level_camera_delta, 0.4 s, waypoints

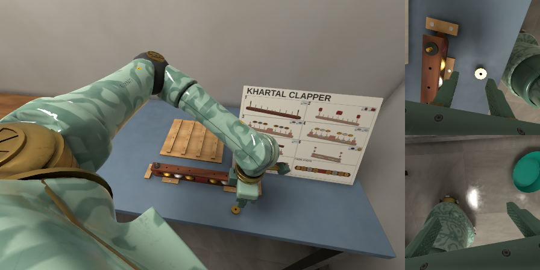R 353 638 -424, -1 100 -1, 1 -1 -100, 110. L 114 506 247, 1 100 2, -16 2 -99, 46. Base. Head 43 46. Camera 1402, 0 72 70, 100 0 0

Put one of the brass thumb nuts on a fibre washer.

R500500500 L489533484499500500500 E500500
